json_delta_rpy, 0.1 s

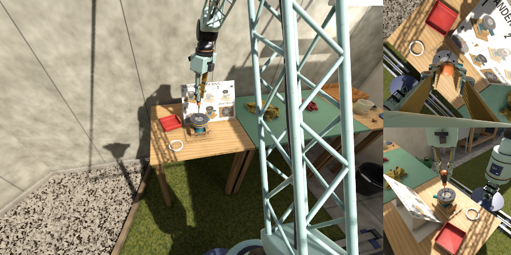R 848 -4 308, 5 5 -100, 65 -76 -1, 32. Base. Camera 62 194 778, 73 -14 -67, -19 -98 0

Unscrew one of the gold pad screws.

{"arm": {"position": {"x": 0.1, "y": -0.6, "z": 0.1}, "rotation": {"roll": -0.2, "pitch": 0.3, "yaw": 9.0}, "grip": 0.13}}
